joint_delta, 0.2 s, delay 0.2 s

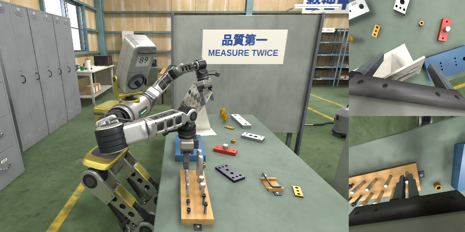R joints 114 61 -102 117 -76 93 -137, 380 -249 64, 0 0 -100, -22 98 0, 8. L joints 148 57 -119 108 -64 87 28, 415 253 209, 28 -9 -95, -30 -96 1, 110. Torso joints 239. Base. Camera 514 -1013 509, -22 93 -30, 97 23 0

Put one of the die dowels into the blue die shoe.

R522489523483530533501492 B500500500
